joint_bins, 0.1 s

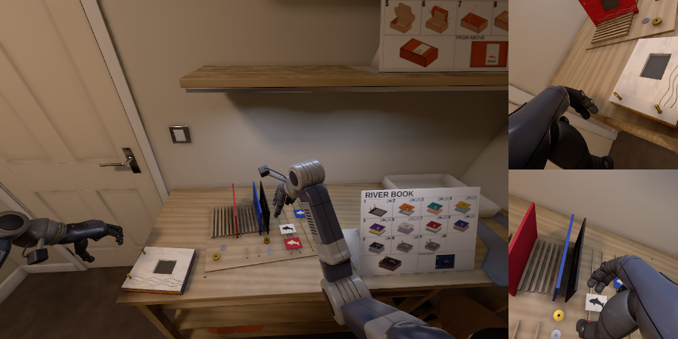R joints 8 44 -19 95 11 -106 36, 553 -137 190, -9 26 -96, 95 -27 -16, 47, tips 15 16 124, 23 78 125, 7 78 125, -10 41 66, -21 39 59. L joints 72 63 -65 67 87 -80 -59, 504 438 118, 0 0 -100, -72 70 0, 64, tips 15 -7 125, 24 -86 125, 6 -86 125, -10 -41 66, -21 -39 60. Torso joints 606. Base. Camera 121 -8 665, 82 -9 -57, -11 -99 0

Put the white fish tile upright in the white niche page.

135 125 125 126 129 137 111 125 128 128 128 128 128 128 128 128 128 128 128 128 128 128 128 128 128 128 128 128 128 128 168 128 128 128 128 128 128 128 128 128 128 128 128 128 128 128 128 128 128 128
